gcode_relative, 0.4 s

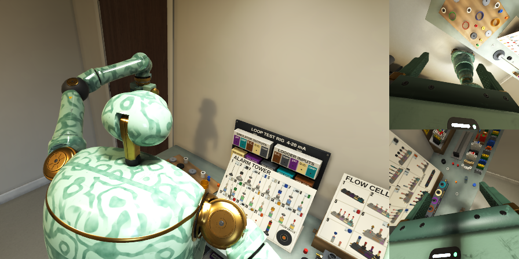R 216 -766 379, 18 -64 -75, -96 -28 1, 110. L 517 285 507, 0 0 -100, 0 -100 0, 110. Base. Camera -345 -307 943, 83 32 -46, 38 -92 4

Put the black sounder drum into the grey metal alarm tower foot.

M100 (base) 32.2 81.7 -0.2
